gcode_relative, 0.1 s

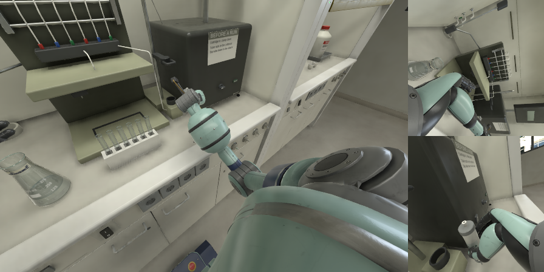R 651 -402 131, 78 -1 -63, -1 -100 1, 29, tips 15 25 124, 21 69 126, 4 68 125, -12 64 122. L 472 98 350, 20 -97 17, -91 -11 40, 96, tips 15 12 123, 21 -106 124, 4 -106 125, -13 -107 122. Camera 113 -53 500, 56 -47 -68, -63 -77 1

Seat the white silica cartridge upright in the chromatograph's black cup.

T1 G91 G1 X3.7 Y4.1 Z10.9 A0.0 B0.0 C0.2 S13.6
